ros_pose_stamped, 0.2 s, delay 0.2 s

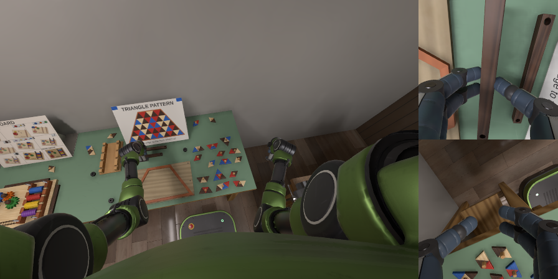R 434 -435 115, 0 0 -100, -93 37 0, 27, tips 0 -23 145, 12 21 146, -12 21 146. L 570 320 65, 0 0 -100, 100 -1 0, 12, tips 0 14 144, 12 -15 146, -12 -15 146. Base. Camera 98 -11 1025, 48 -8 -87, -16 -99 0
right_pose: {position: {x: 0.4336, y: -0.4345, z: 0.1148}, orientation: {x: -0.561, y: 0.827, z: 0.000, w: 0.003}}
right_gripper: {position: 0.0268}
right_thumb: {thumb_x: 0.0000, thumb_y: -0.0227, thumb_z: 0.1453}
right_index: {index_x: 0.0115, index_y: 0.0214, index_z: 0.1461}
right_middle: {middle_x: -0.0115, middle_y: 0.0210, middle_z: 0.1463}
left_pose: {position: {x: 0.5699, y: 0.3196, z: 0.0647}, orientation: {x: 0.712, y: 0.702, z: 0.003, w: 0.001}}
left_gripper: {position: 0.0122}
left_thumb: {thumb_x: 0.0000, thumb_y: 0.0143, thumb_z: 0.1436}
left_index: {index_x: 0.0115, index_y: -0.0151, index_z: 0.1458}
left_middle: {middle_x: -0.0115, middle_y: -0.0148, middle_z: 0.1460}
base: {forward: 0.0000, left: 0.0000, turn_left: 0.000}

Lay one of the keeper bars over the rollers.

right_pose: {position: {x: 0.4338, y: -0.4345, z: 0.1147}, orientation: {x: -0.561, y: 0.827, z: 0.001, w: 0.003}}
right_gripper: {position: 0.0273}
right_thumb: {thumb_x: 0.0000, thumb_y: -0.0230, thumb_z: 0.1455}
right_index: {index_x: 0.0115, index_y: 0.0217, index_z: 0.1462}
right_middle: {middle_x: -0.0115, middle_y: 0.0213, middle_z: 0.1463}
left_pose: {position: {x: 0.5701, y: 0.3189, z: 0.0773}, orientation: {x: 0.712, y: 0.703, z: 0.001, w: 0.000}}
left_gripper: {position: 0.0000}
left_thumb: {thumb_x: 0.0000, thumb_y: -0.0026, thumb_z: 0.1356}
left_index: {index_x: 0.0115, index_y: -0.0002, index_z: 0.1397}
left_middle: {middle_x: -0.0115, middle_y: 0.0012, middle_z: 0.1391}
base: {forward: -0.0001, left: 0.0000, turn_left: 0.000}
